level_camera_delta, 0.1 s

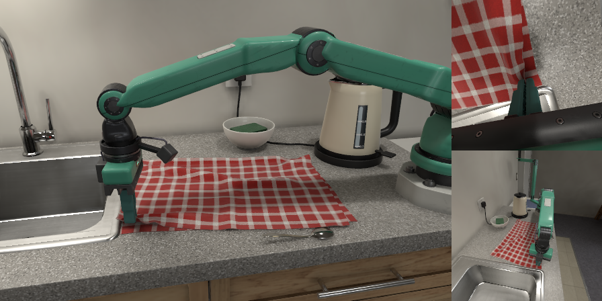R -183 373 582, 0 100 0, 5 0 -100, 2. Camera 400, 0 38 92, 100 1 0

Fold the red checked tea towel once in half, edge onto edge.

R501501495500500500498
